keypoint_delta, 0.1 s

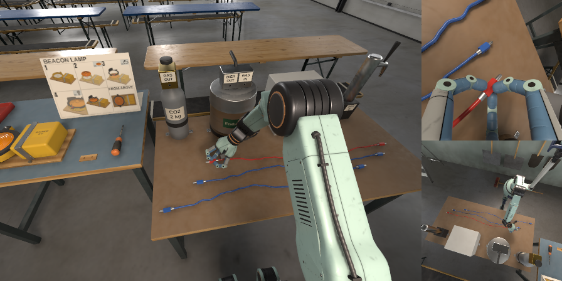R 7 673 481, -56 82 -10, -51 -25 83, 14, tips 0 -17 133, 9 5 130, -14 9 133. Base. Head -10 48. Camera 755, 0 74 67, 100 0 0

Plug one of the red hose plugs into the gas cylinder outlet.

R482470499513507512528518491t500507496i498498499m508491492
